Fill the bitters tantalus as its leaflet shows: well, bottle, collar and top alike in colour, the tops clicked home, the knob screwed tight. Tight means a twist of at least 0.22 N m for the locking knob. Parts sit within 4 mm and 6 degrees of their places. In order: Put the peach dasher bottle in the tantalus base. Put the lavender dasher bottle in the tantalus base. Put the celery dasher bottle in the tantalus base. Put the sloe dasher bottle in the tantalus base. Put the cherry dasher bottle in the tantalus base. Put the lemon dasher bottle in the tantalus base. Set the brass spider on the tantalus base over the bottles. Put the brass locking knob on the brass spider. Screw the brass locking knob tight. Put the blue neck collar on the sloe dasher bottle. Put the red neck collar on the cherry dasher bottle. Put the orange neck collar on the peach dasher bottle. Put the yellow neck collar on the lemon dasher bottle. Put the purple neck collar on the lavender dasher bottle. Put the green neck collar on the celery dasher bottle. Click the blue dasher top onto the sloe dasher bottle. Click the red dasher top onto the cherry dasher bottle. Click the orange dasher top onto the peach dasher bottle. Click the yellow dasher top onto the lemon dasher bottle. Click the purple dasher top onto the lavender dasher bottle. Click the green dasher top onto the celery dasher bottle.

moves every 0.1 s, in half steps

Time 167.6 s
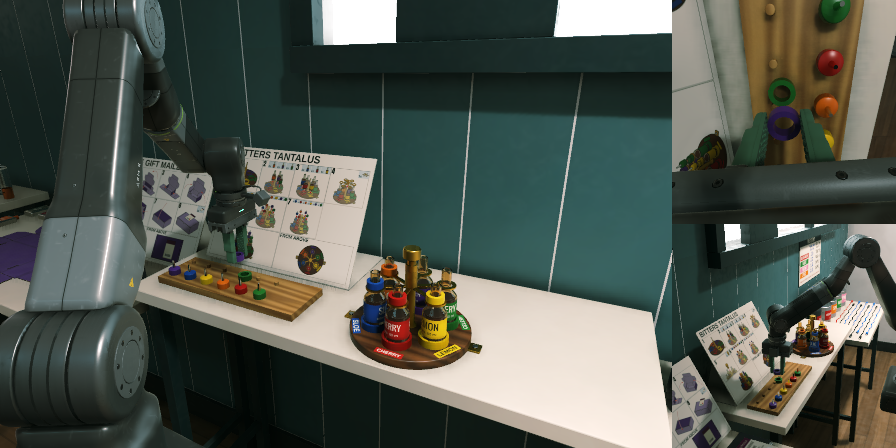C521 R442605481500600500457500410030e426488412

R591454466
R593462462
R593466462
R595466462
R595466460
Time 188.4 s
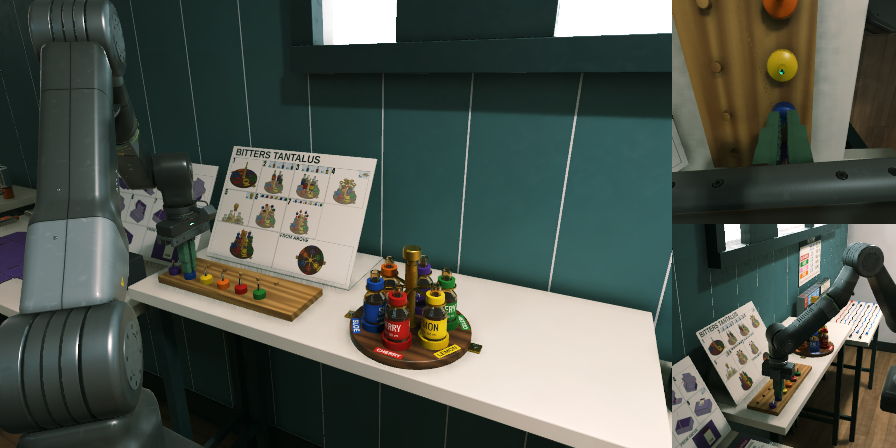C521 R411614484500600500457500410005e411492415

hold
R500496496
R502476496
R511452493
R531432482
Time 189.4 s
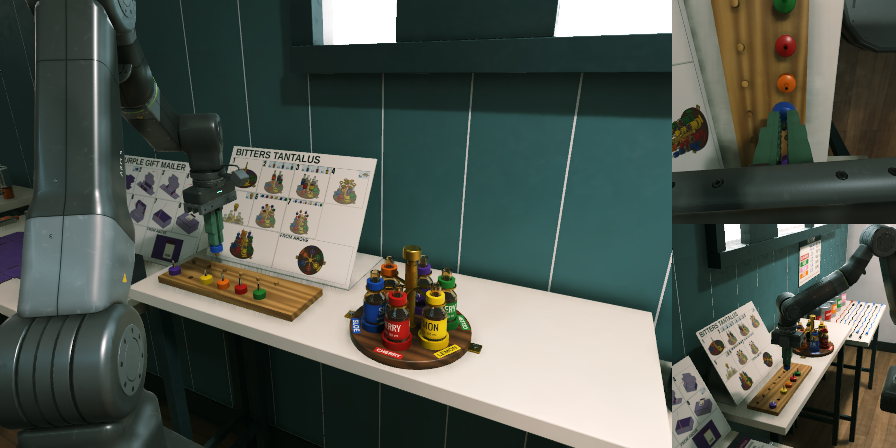C521 R434592472499600501457500410005e423479399

R594466450
R594468448
R594470448
R594468450
R594470450
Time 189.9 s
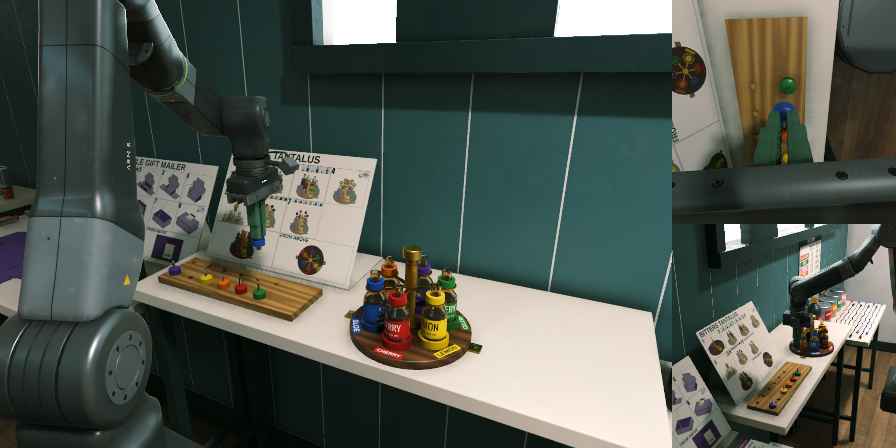C521 R460584459499600501457500410005e433473387

R592470450
R592470450
R592470450
R594470450
R594470450
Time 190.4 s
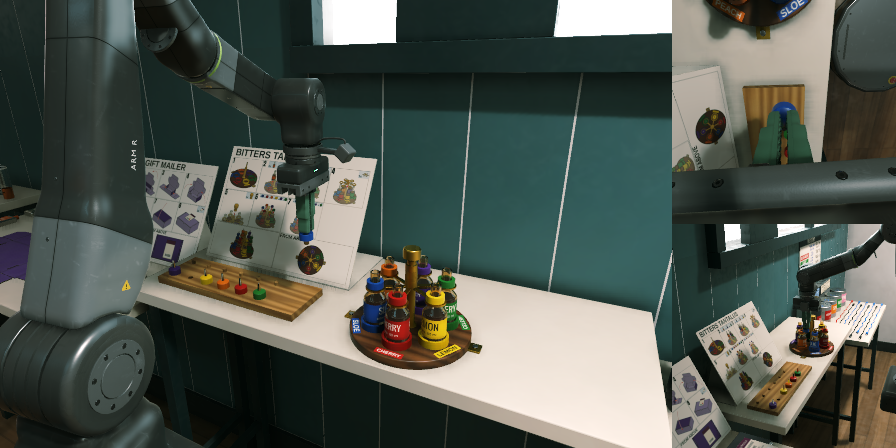C521 R485576445499600501457500410005e440471379

R592470448
R592472450
R589478452
R585486454
R567500462
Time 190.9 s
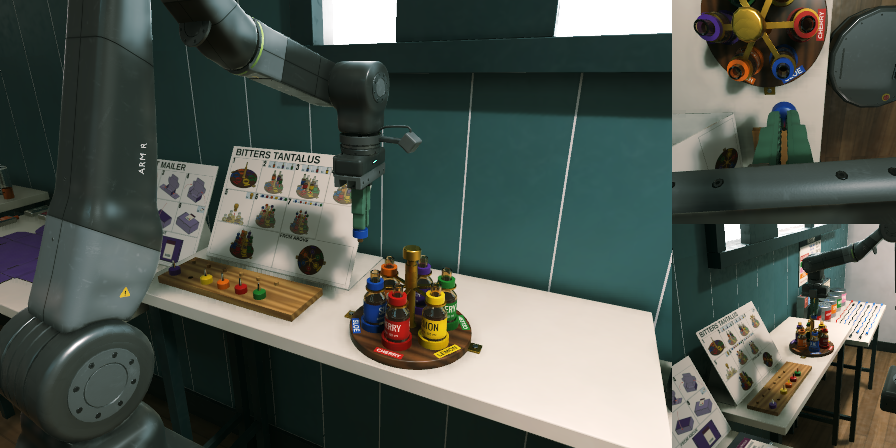C521 R509570433499600501457500410005e448471375

R546516475
R523518488
R506512494
R498506498
hold
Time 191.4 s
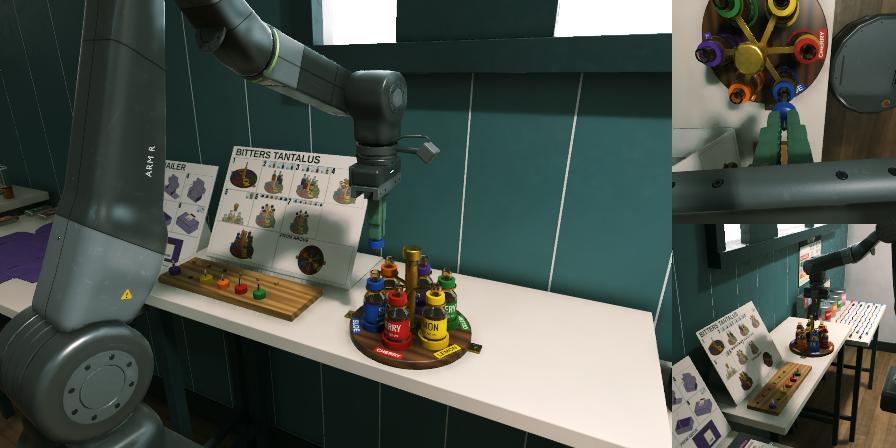C521 R514574430500600500457500410005e452472376

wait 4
R496498500
hold
R496500500
hold
hold
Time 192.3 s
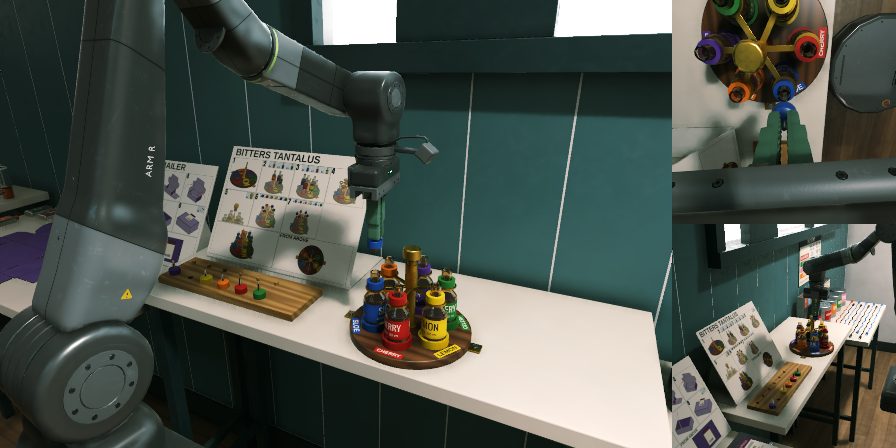C521 R513574431500600500457500410005e452472376

R498516498
R500532498
R500540498
R500538498
R498530498
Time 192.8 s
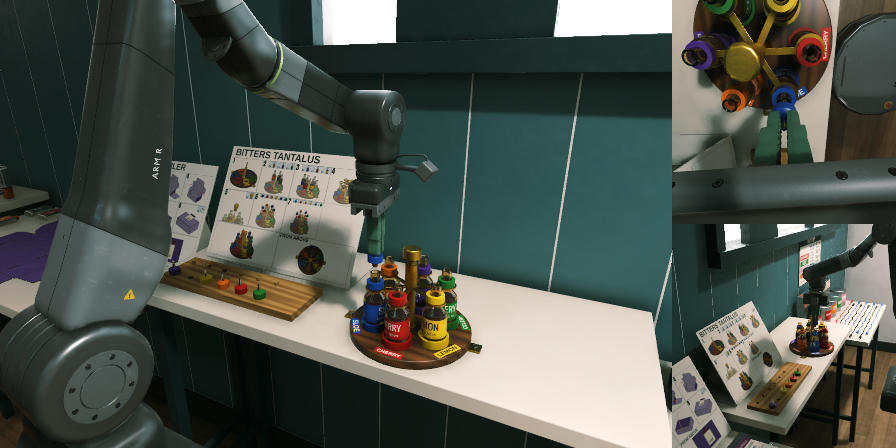C521 R513582430500600500457500410005e454474379

R498522498
R498516498
R498512500
R498506498
hold
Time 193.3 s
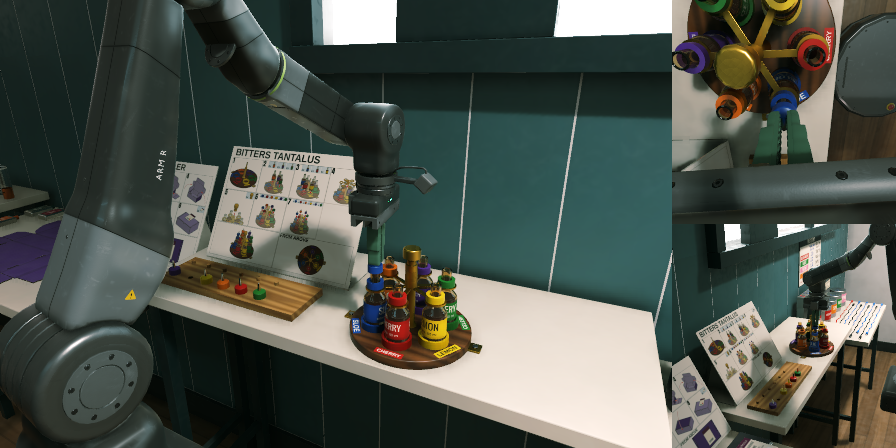C521 R513586430500600501457500410005e455475381

hold
R498514500
R498524500
R498530498
R498534498
R498534498
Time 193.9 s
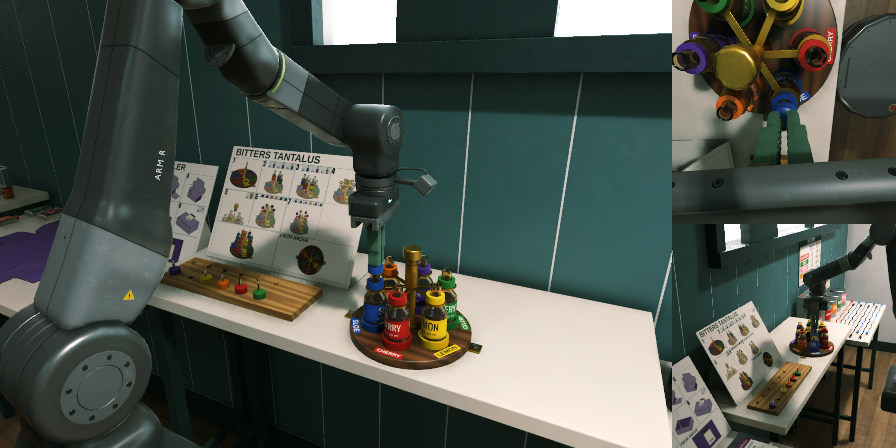C521 R514586430501600501457502410006e456475381

R498532498
R498518498
R498502498
R498496498
R498494500
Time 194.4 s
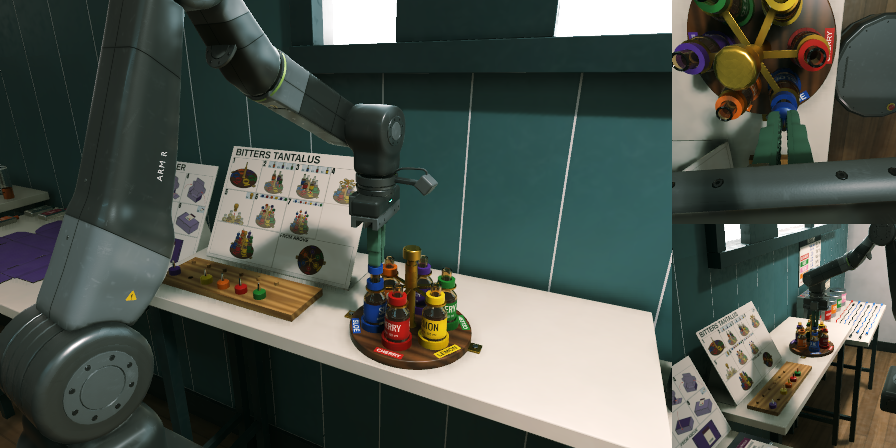C521 R514586430500600500457500410006e455475381

R498496500
R498502498
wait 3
R498502498500500500514
hold
hold
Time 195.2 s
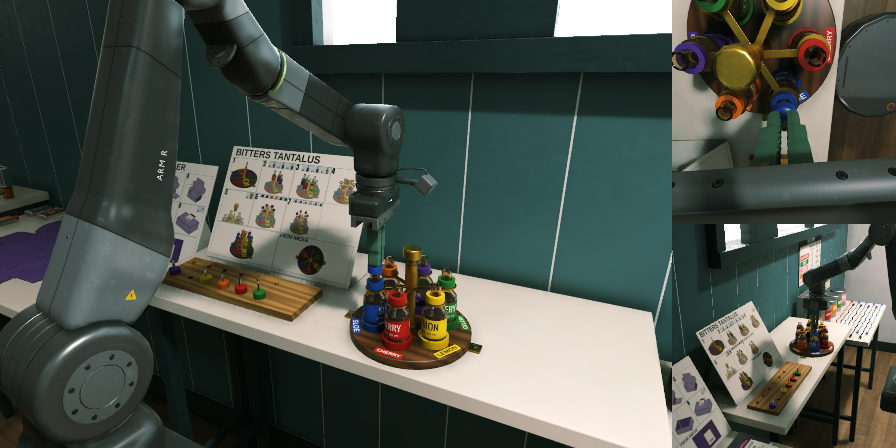C521 R513586430500600501457500410006e456475381

hold
hold
hold
R496488500
R492468501
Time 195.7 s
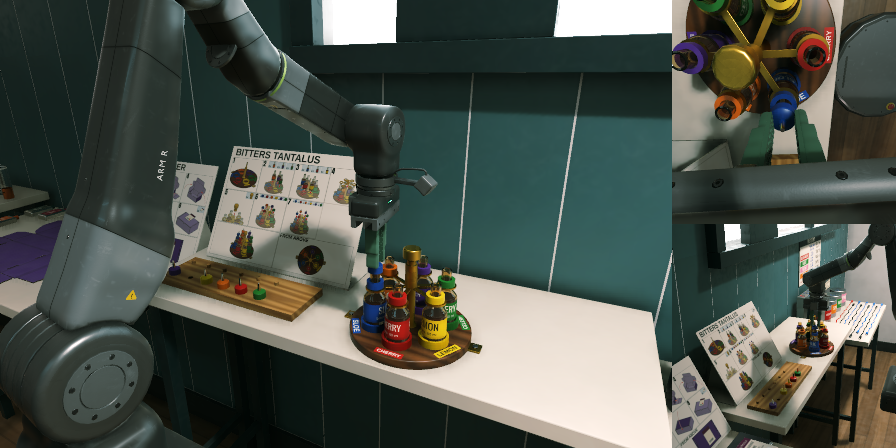C521 R513586430500600500457500410020e455475381

R471460512
R440470528
R417490540
R411506544
R409518544
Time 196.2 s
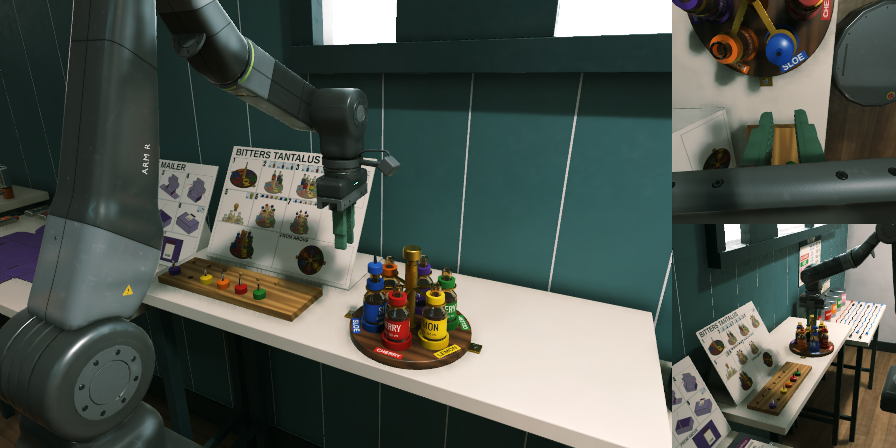C521 R497581438500600500457500410020e447472379

R409522544
R409526544
R411526542
R411526542
R411526542
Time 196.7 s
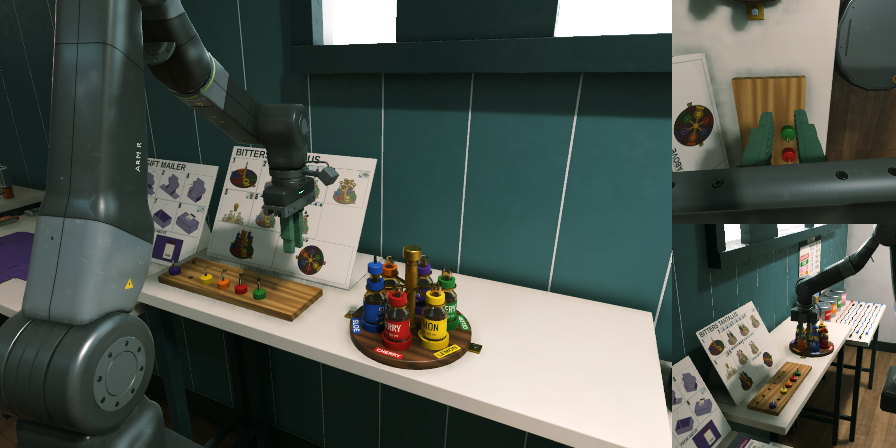C521 R473588451500600500457500410020e439473385

R413526542
R413528542
R417532540
R423536537
R438538530
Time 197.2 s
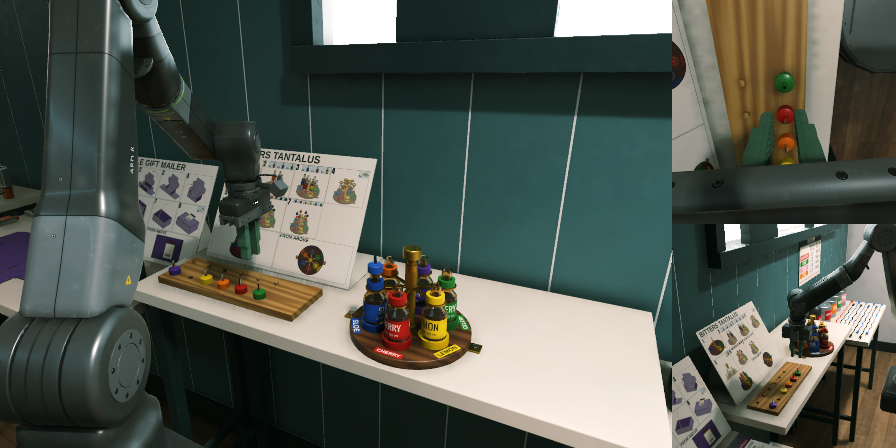C521 R450597462500600500457500410020e431477395

R459538519
R477530508
R492518501
R498508498
R500502498
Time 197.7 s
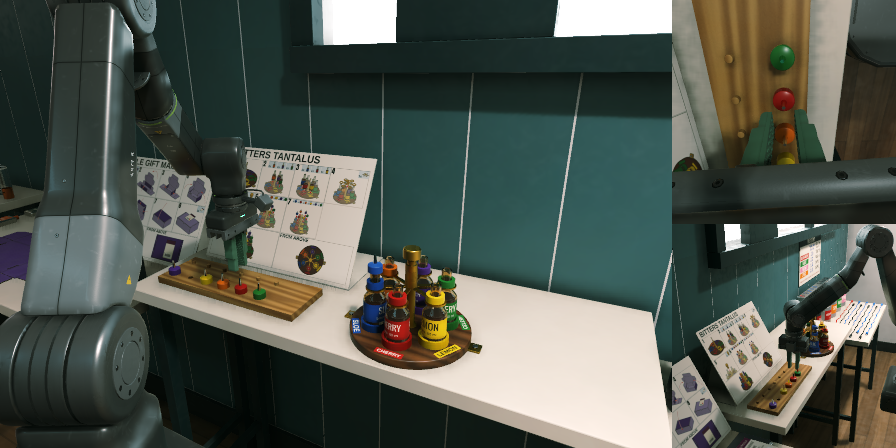C521 R444604466500600500457500410020e428480401

R500500498500500500500
hold
hold
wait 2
R504496496
hold
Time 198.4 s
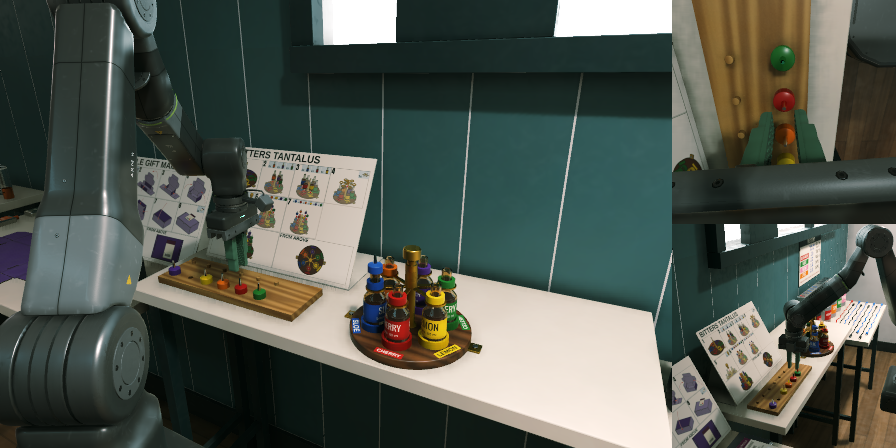C521 R444604465500600500457500410020e428480401

hold
hold
R500516498
R500534498
R500540498
R500538498
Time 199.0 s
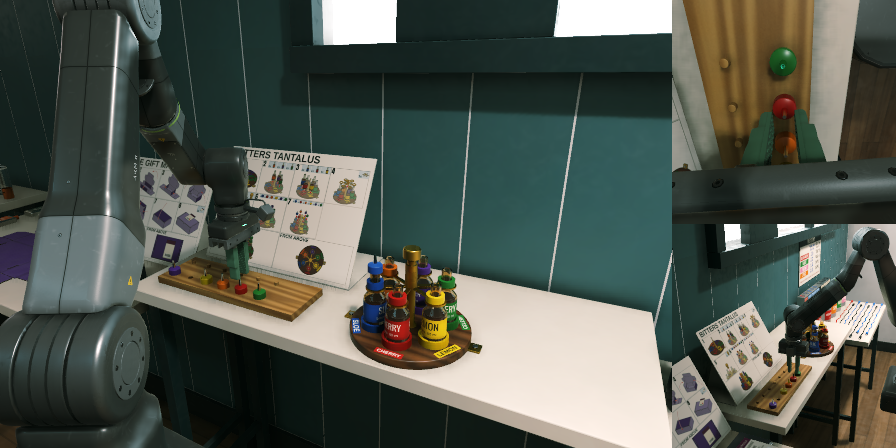C521 R444610465500600500457500410020e428483405

R500528498
R500518496
R500508498
hold
R500498498
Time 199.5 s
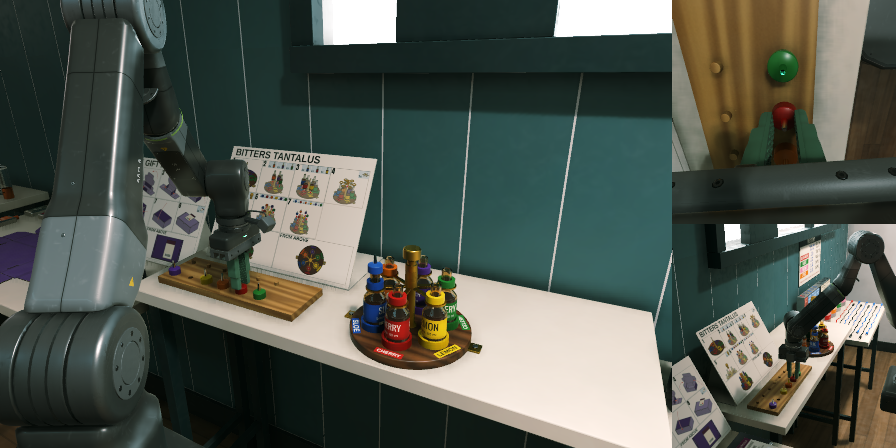C521 R444614466500600500457500410020e428485408

R500498496500500500480
hold
R500498498
hold
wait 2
R500498498
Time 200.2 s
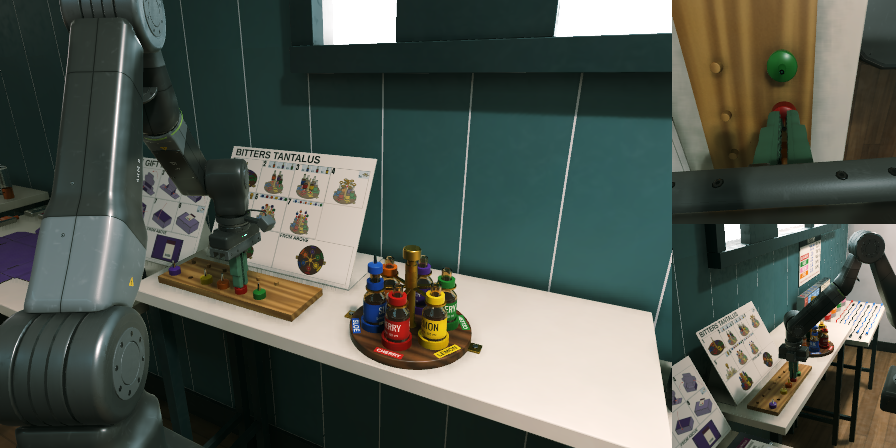C521 R444614465500600500457500410005e428485408

R502476496
R509450493
R529430480
R550422465
R567428454
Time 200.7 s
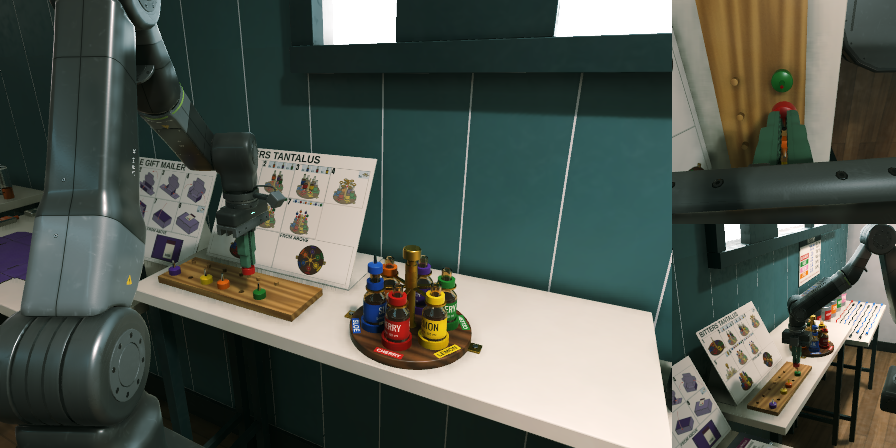C521 R452599460500600500457500410005e431478397

R578442447
R584454446
R588458444
R588460444
R588462446
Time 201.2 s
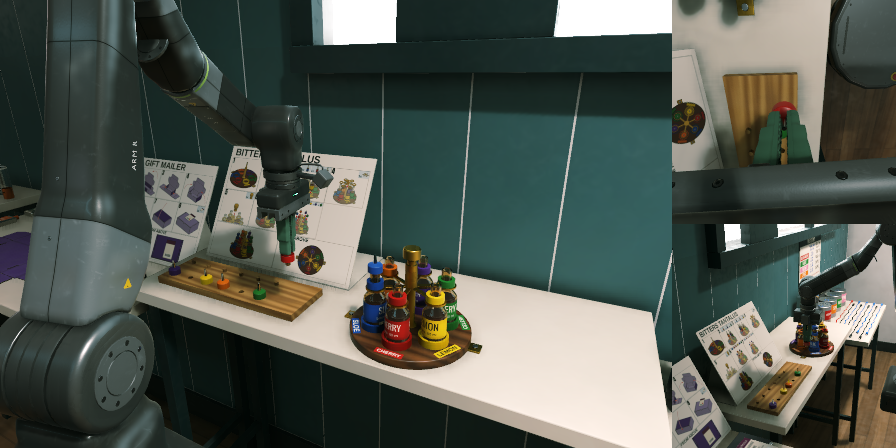C521 R473588447499600500457500410005e438472383

R588462446
R588462446
R588462444
R588462444
R588464444
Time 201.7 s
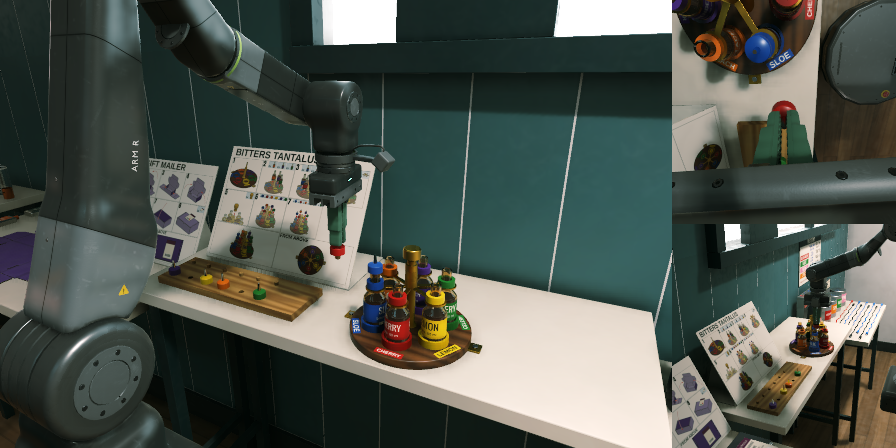C521 R499576431499600501457500410005e445470374

R586466444
R584470446
R580476449
R565494458
R546510469
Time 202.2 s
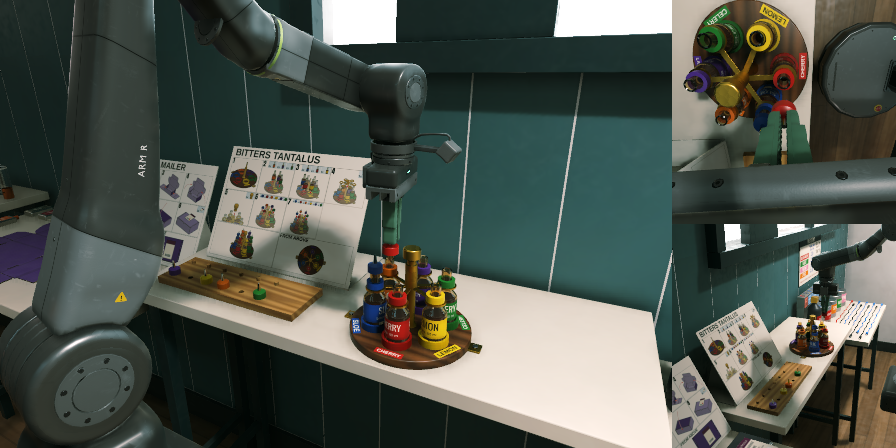C521 R520572418499600500457500410005e452471371

R523514484
R506512494
hold
R498502500
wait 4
R496498500
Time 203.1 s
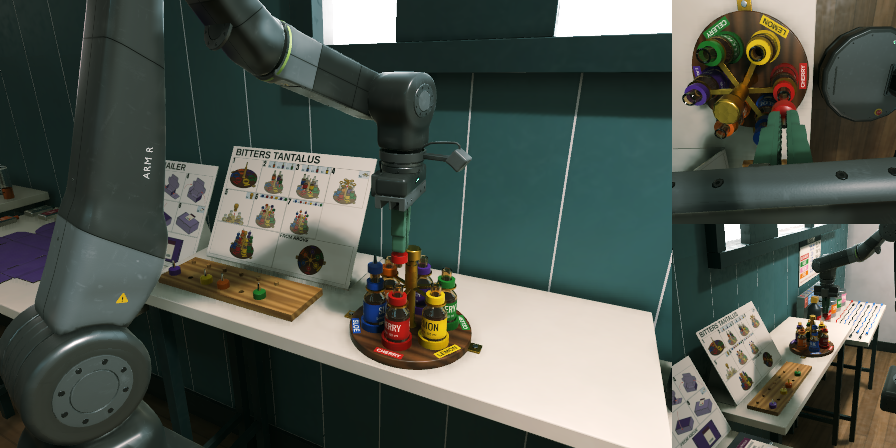C521 R522574417500600500457500410005e454471372

hold
R496498500
hold
R498500500
hold
R498508498
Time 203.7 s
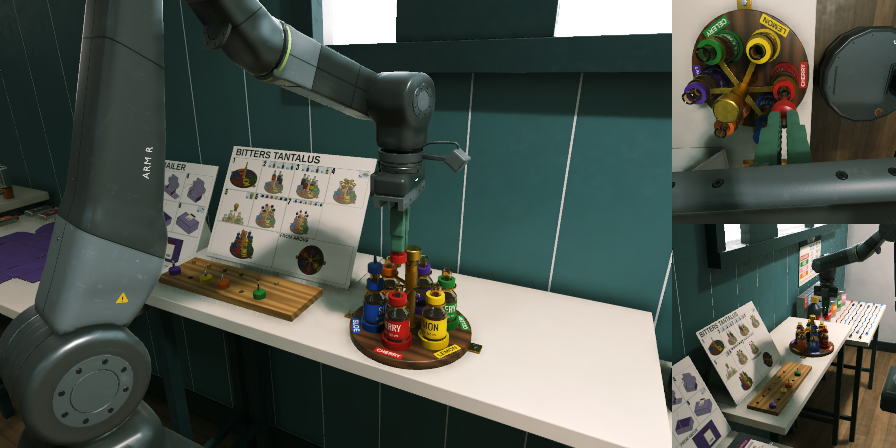C521 R522574417500600500457500410005e454471372

R500524498
R500536498
R500540498
R500534498
R500526498
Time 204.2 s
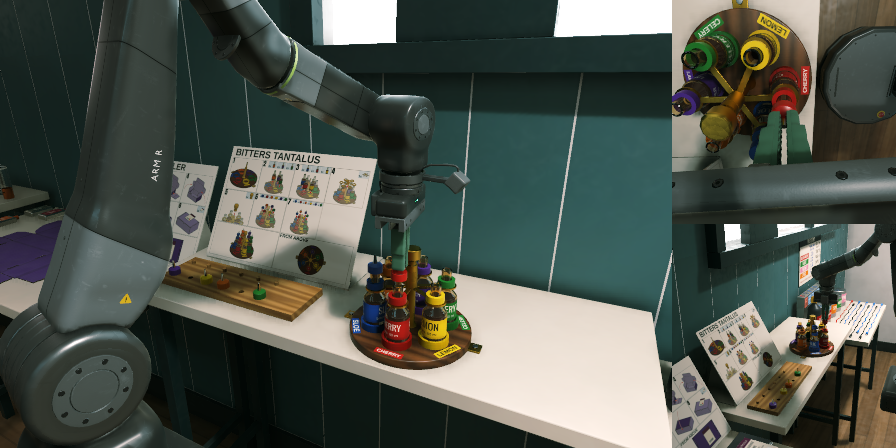C521 R522583417500600500457500410005e457473375

R498520498
R498516498
R498510498
R498512498
hold
hold
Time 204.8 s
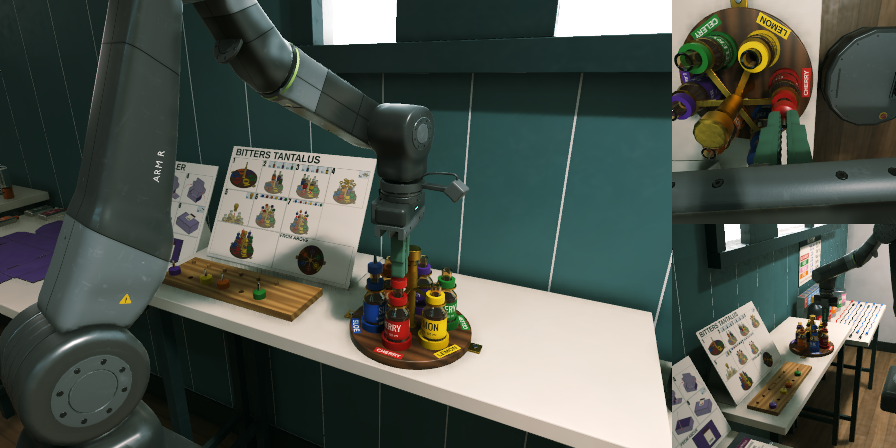C521 R522585417500600501457501410005e458474376

R498490498
R498470498
R500452500
R498448500
R498462500
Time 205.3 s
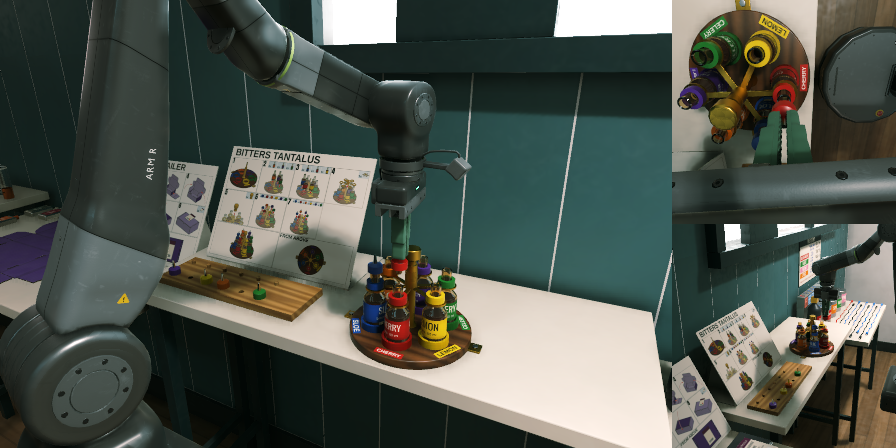C521 R522576417500600500457500410005e455472373

R498476500
R498488498
hold
hold
hold
R498516500
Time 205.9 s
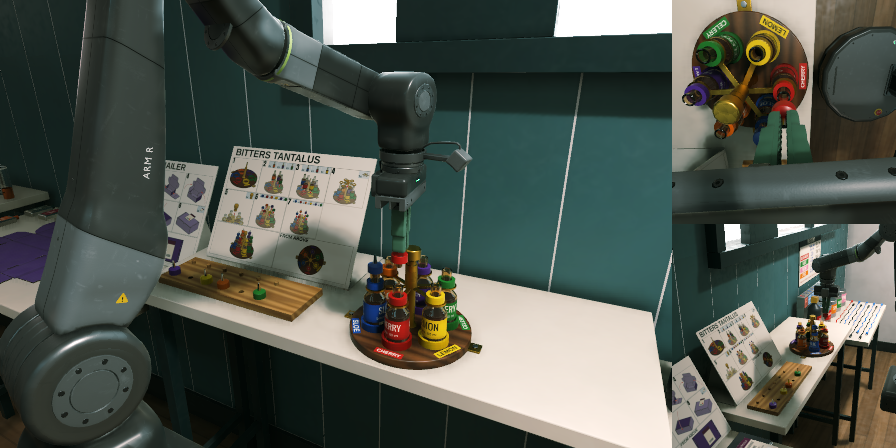C521 R522574417500600500457500410005e454471371

R498534500
R498540500
R498538500
R498530498
R498522498
